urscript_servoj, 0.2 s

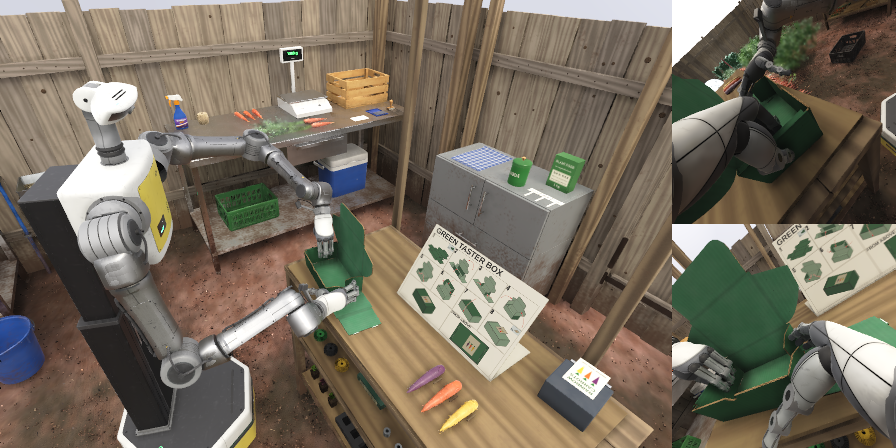R joints 9 15 -8 106 60 -52 37, 621 -115 923, 3 93 -37, 100 -5 -3, 104, tips 7 -28 125, 25 131 123, 7 130 124, -11 130 121. L joints 66 46 -77 95 102 -44 -41, 623 78 914, 0 -3 -100, 1 100 -3, 4, tips 17 -42 133, 23 -64 136, 6 -61 135, -11 -58 130. Torso joints 811. Base. Camera 443 -1024 1822, 17 80 -57, 98 -21 0
servoj([0.1550, 0.2691, -0.1335, 1.8464, 1.0431, -0.9032, 0.6414]) # right
rq_move(0) # right
set_thumb([0.007, -0.028, 0.125]) # right
set_index([0.025, 0.131, 0.123]) # right
set_middle([0.007, 0.130, 0.124]) # right
set_ring([-0.011, 0.130, 0.121]) # right
servoj([1.1499, 0.8048, -1.3511, 1.6548, 1.7755, -0.7760, -0.7123]) # left
rq_move(244) # left
set_thumb([0.017, -0.042, 0.133]) # left
set_index([0.023, -0.064, 0.136]) # left
set_middle([0.006, -0.061, 0.135]) # left
set_ring([-0.011, -0.058, 0.130]) # left
set_torso([0.811])
set_base([0.000, 0.000, 0.0000])

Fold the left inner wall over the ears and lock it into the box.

servoj([0.1593, 0.2746, -0.1309, 1.8432, 1.0516, -0.9062, 0.6396]) # right
set_thumb([0.007, -0.026, 0.126]) # right
set_index([0.025, 0.125, 0.127]) # right
set_middle([0.007, 0.125, 0.128]) # right
set_ring([-0.011, 0.124, 0.125]) # right
servoj([1.1508, 0.8030, -1.3507, 1.6521, 1.7781, -0.7803, -0.7179]) # left
rq_move(243) # left
set_thumb([0.017, -0.042, 0.132]) # left
set_index([0.022, -0.064, 0.135]) # left
set_middle([0.006, -0.062, 0.134]) # left
set_ring([-0.011, -0.059, 0.129]) # left
set_base([0.000, 0.000, 0.0002])
